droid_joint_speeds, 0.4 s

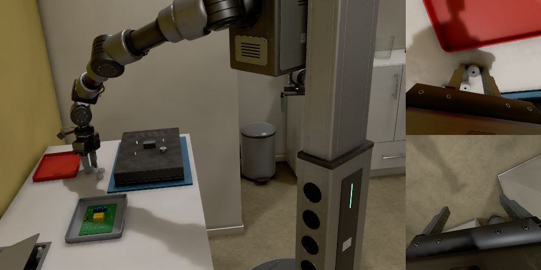R joints 11 10 27 86 20 -101 0, 425 -503 24, 0 0 -100, 74 68 0, 110. L joints 70 29 -124 38 -47 20 -32, 585 462 14, 0 0 -100, 59 -81 0, 38. Torso joints 831. Base. Camera -717 955 645, 73 -57 -37, -63 -77 -6

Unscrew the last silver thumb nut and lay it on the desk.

[0.00, 0.00, 0.00, 0.00, 0.00, 0.00, 0.00, 0.00, 0.14, 0.10, -0.03, 0.26, -0.03, -0.08, -0.14, 0.66, 0.000, 0.000, 0.000, 0.000]
